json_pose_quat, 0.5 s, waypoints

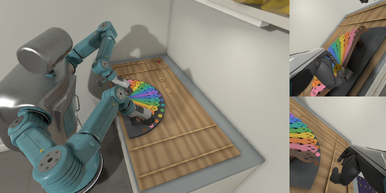R 559 -169 124, 0 0 -100, 100 0 0, 13, tips 17 27 107, 17 67 108, 6 43 74. L 462 86 81, 0 1 -100, -100 0 0, 11, tips 18 -29 106, 18 -64 108, 6 -45 64. Base. Camera 539 -632 719, 5 74 -67, 100 -6 1
{"right": {"position": [0.559, -0.169, 0.124], "rotation": [0.001, 0.707, 0.707, -0.002], "gripper": 0.013, "thumb": [0.017, 0.027, 0.107], "index": [0.017, 0.067, 0.108], "middle": [0.006, 0.043, 0.074]}, "left": {"position": [0.462, 0.086, 0.081], "rotation": [0.003, -0.708, 0.706, 0.006], "gripper": 0.011, "thumb": [0.018, -0.029, 0.106], "index": [0.018, -0.064, 0.108], "middle": [0.006, -0.045, 0.064]}, "base": [0.000, 0.000, 0.000]}

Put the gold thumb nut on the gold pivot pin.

{"right": {"position": [0.558, -0.170, 0.123], "rotation": [0.001, 0.703, 0.711, -0.002], "middle": [0.006, 0.044, 0.074]}, "left": {"position": [0.463, 0.086, 0.077], "rotation": [0.001, -0.640, 0.768, 0.002], "gripper": 0.000, "thumb": [0.017, -0.032, 0.104], "index": [0.019, -0.058, 0.106], "middle": [0.007, -0.044, 0.064]}}
